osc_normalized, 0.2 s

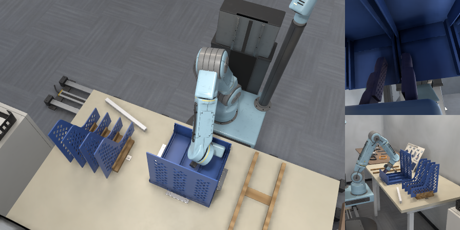R 332 12 61, -62 -1 -78, 1 -100 1, 24. Base. Camera 912 112 1252, -47 -21 -86, -40 92 -1

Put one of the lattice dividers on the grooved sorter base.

[0.043, -0.034, 0.132, 0.002, -0.031, 0.001, 0.34, 0.000, 0.000, 0.000]
